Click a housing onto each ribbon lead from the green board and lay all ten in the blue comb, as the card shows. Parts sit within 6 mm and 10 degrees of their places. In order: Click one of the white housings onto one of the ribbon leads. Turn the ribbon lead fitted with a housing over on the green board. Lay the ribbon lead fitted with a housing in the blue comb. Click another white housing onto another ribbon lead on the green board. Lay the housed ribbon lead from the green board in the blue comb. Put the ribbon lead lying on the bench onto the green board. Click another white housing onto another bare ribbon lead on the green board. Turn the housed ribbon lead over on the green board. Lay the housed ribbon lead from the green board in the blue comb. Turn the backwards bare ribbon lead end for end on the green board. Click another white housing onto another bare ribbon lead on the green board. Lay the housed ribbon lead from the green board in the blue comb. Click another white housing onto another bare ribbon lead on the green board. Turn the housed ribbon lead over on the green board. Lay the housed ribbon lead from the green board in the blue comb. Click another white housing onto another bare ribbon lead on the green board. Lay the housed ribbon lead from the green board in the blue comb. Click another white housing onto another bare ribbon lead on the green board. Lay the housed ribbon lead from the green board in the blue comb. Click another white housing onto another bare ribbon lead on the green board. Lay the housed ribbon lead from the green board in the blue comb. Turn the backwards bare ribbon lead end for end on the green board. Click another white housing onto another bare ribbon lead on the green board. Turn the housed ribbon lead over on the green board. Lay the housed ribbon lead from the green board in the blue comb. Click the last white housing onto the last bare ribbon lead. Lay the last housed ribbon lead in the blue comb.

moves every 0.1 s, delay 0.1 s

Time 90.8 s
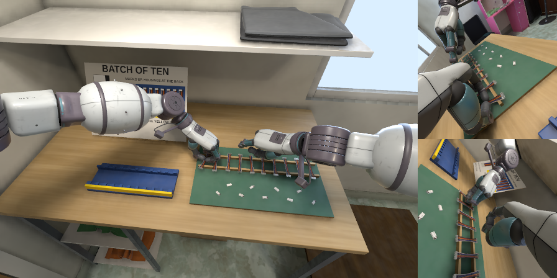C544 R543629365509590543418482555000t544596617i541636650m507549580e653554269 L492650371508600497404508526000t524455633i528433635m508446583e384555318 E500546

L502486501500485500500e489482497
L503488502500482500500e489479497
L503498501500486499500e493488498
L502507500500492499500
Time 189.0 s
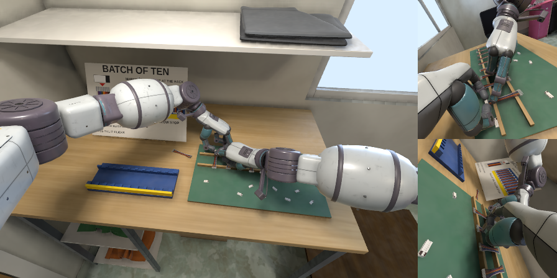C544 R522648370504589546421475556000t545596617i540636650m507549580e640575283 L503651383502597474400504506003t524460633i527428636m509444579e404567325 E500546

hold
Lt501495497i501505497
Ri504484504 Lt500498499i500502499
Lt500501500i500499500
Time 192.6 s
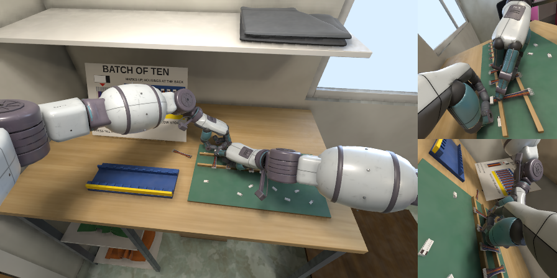C544 R522649370504589546421474556000t545596617i540637650m507549580e640575282 L504653387508599487401507488000t524452634i528434636m509446592e396566323 E500546

Lt500499499i500502499
Lt501498499i501503499m500500498
Lm500500497
Ri505481505 Lm500500496
L500503502t500498499i500502499m500500496
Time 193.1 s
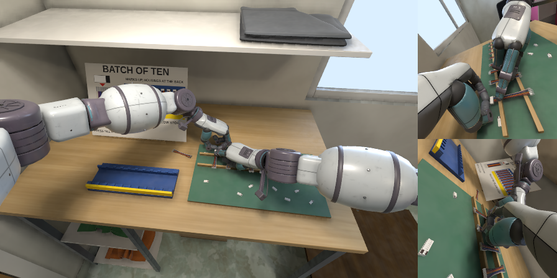C544 R522649370503589546421474555000t545596617i540637650m507549580e640575282 L504653387508599487401507488000t524452633i528435636m509446590e396566323 E500546

hold
Lm500500498
hold
hold
L500502501
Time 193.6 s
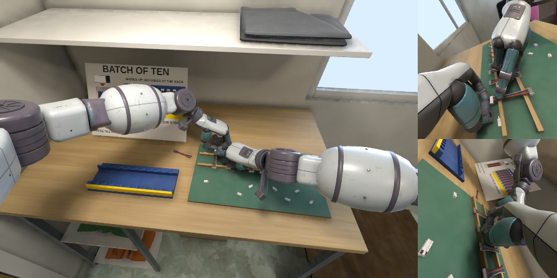C544 R522649370503589546421474555000t545596617i540636650m507549580e640575282 L504654387508599487401507488000t524452633i528435636m509446586e397566323 E500546

R502519502 L499502499m500500499
Ri505481504 L499503498
R502518503 L499503498i500501499
R502519504 L500503498t501496498i501504498
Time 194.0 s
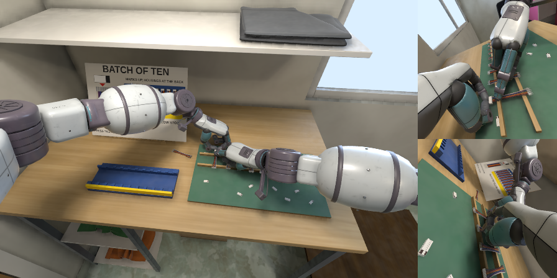C544 R522649371503589546421474555000t545596617i540636649m507549580e640575282 L503654386508599487401507488000t523451633i528435636m509446585e396566322 E500546

Ri504481505 L500503497t502494497i501506497m500499498
Ri503480505 Lt502494497i501507496m500500497
Lm500500496
Lm500500496
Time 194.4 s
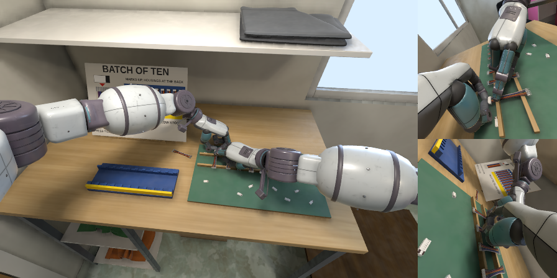C544 R522649371502589546420474555000t545596617i541635649m507549580e640575282 L503654386508599487401507488000t522450633i528435635m509446583e395566322 E500546

Lm500499497
Ri502480505 Lm500499498
R503519503 L499503498
Ri502480506 L499503497
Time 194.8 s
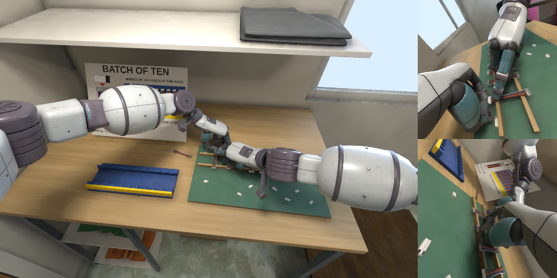C544 R522649371502589546420474555000t545596617i541635649m507549580e640575282 L503654386508599487401507488000t522450632i528435635m509445579e395566322 E500546

hold
L500503497500501500500
Ri502481505
Ri502482505
